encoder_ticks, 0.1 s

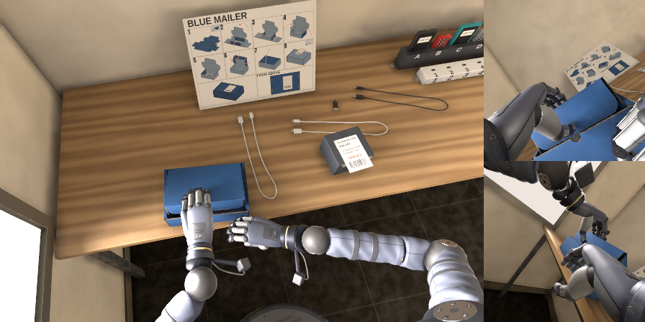R joints 22 39 -60 114 26 -18 12, 433 20 812, 31 48 -82, 45 69 57, 41, tips 15 20 124, 21 75 125, 4 78 125, -12 79 122, -27 82 109. L joints 18 35 -48 122 -29 -46 64, 540 76 914, 70 -20 -68, -66 19 -73, 41, tips 15 -19 124, 21 -75 126, 3 -75 125, -13 -76 122, -27 -78 110. Torso joints 674. Base. Camera 216 93 1777, 42 -16 -89, -37 -93 -1
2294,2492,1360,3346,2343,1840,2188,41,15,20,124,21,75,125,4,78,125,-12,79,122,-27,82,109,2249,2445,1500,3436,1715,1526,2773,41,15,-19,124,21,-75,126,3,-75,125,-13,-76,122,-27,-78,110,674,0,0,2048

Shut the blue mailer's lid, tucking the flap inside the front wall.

2295,2492,1360,3345,2344,1841,2188,47,15,16,125,21,77,126,4,78,126,-12,78,122,-27,80,109,2252,2448,1492,3436,1744,1502,2756,27,16,-20,124,21,-74,125,4,-73,124,-13,-76,122,-28,-78,109,674,0,0,2048
